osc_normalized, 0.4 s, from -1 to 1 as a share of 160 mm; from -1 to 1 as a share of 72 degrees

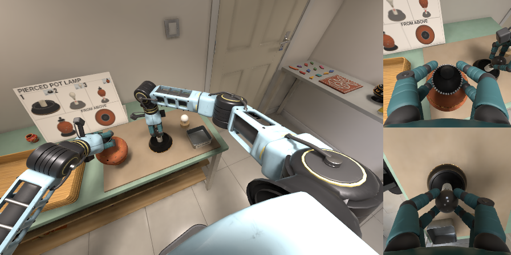R 576 -144 112, 0 0 -100, 94 -35 0, 23, tips 19 -20 130, 19 19 131, -19 19 131, -19 -20 131. L 584 63 197, 71 -33 -62, -42 -91 0, 32, tips 19 24 131, 19 -24 131, -19 -28 132, -19 28 132. Base. Camera 121 -43 629, 55 -37 -75, -55 -83 0

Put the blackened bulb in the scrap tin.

[-0.033, -0.067, 0.151, 0.037, -0.024, -0.024, 0.87, 0.000, 0.000, 0.000, 0.000, 0.000, 0.000, 0.000, 0.000, 0.000, 0.000, 0.000, 0.000, 0.001, 0.002, -0.001, 0.000, 0.000, 0.000, 0.42, 0.000, 0.000, 0.000, 0.000, 0.000, 0.000, 0.000, 0.000, 0.000, 0.000, 0.000, 0.000, 0.000, 0.000, 0.000]
